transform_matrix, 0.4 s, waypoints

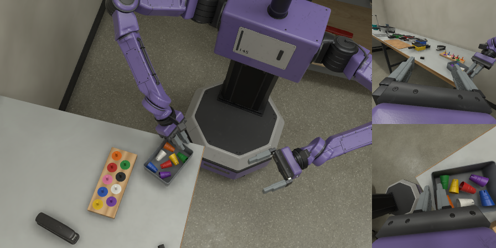R 489 -146 48, 16 55 -82, 96 -27 0, 18. L 550 125 176, 68 -73 -7, -73 -68 -5, 94. Camera 1102 -16 1530, -42 -9 -90, -35 93 7
right matrix: 0.223 0.962 0.155 0.489 0.790 -0.272 0.549 -0.146 0.570 0.000 -0.821 0.048; gripper: 0.018
left matrix: 0.013 -0.734 0.679 0.550 -0.083 -0.677 -0.731 0.125 0.996 -0.047 -0.070 0.176; gripper: 0.094

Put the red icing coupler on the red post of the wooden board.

right matrix: 0.211 0.966 0.151 0.490 0.793 -0.259 0.552 -0.146 0.572 0.003 -0.820 0.062
left matrix: 0.014 -0.734 0.679 0.550 -0.083 -0.677 -0.731 0.125 0.996 -0.047 -0.070 0.176
